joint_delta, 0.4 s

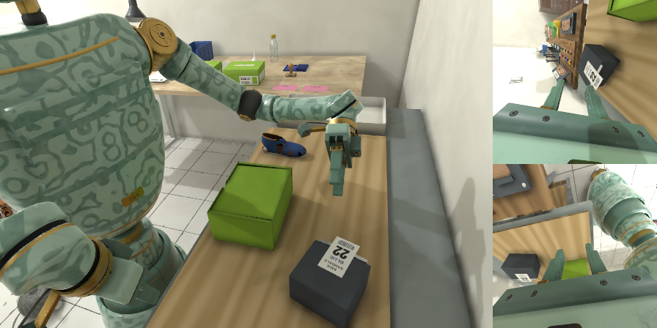R joints 112 52 -121 122 120 -62 -28, 383 -165 181, -8 34 -94, -97 -25 -1, 40. L joints 38 35 -16 79 125 -88 -140, 564 214 192, 27 -87 -41, 3 43 -90, 40. Torso joints 341. Base. Camera 711 -272 597, -50 65 -57, 83 55 -10

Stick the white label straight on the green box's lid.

R491449510496482520545496 L514477498440496490462499 B500500500
